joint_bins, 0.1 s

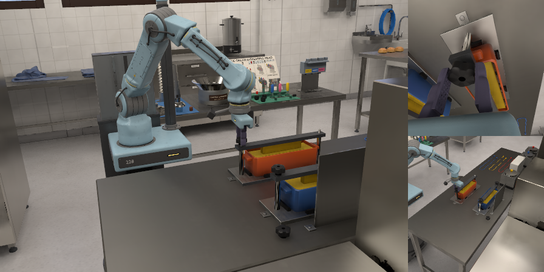R joints -18 36 22 95 -33 61 -53, 513 287 137, 0 0 -100, -99 12 0, 35. Torso joints 532. Base. Camera 1532 -162 533, -90 29 -33, 32 95 -4

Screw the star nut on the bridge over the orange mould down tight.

120 128 118 125 136 129 165 0 128 128 128 128
